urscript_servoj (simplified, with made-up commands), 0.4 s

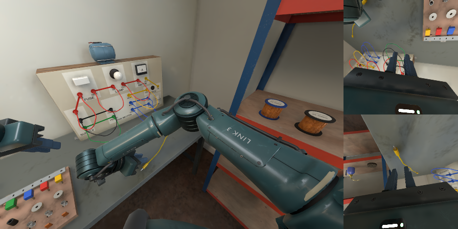R joints 92 -15 -113 83 -108 106 -31, 426 32 71, 44 -55 -71, 78 62 0, 20. L joints 127 79 -112 133 86 -71 59, 413 272 229, 50 -16 -85, 0 98 -18, 19. Torso joints 334. Base. Head -14 35. Camera 114 -19 499, 79 -20 -57, -24 -97 0
right: servoj([1.6073, -0.2545, -1.9654, 1.4494, -1.8836, 1.8499, -0.5336])
right: rq_move(209)
left: servoj([2.2169, 1.3822, -1.9519, 2.3223, 1.4935, -1.2330, 1.0228])
left: rq_move(210)
set_torso([0.334])
set_base([0.000, 0.000, 0.0000])
set_head([-0.2439, 0.6117])

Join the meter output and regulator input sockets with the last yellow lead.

right: servoj([1.6065, -0.2573, -1.9653, 1.4467, -1.8833, 1.8518, -0.5338])
left: servoj([2.2174, 1.3874, -1.9519, 2.3232, 1.4939, -1.2329, 1.0188])
set_base([0.022, -0.040, 0.0012])
set_head([-0.2465, 0.6114])
